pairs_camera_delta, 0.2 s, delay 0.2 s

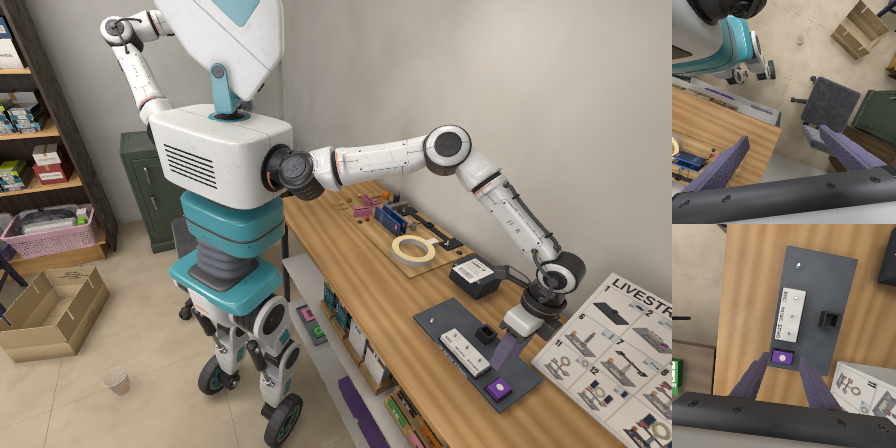R 382 300 676, -7 83 56, 86 -24 45, 56. L -372 -454 1076, -6 83 56, -86 -33 39, 128. Base. Camera 720, 6 -83 -56

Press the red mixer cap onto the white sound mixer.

R: position x=+0 y=-1 z=+0 | L: position x=-1 y=+0 z=+0 | base forward=+0 left=+0 turn_left=+6.3
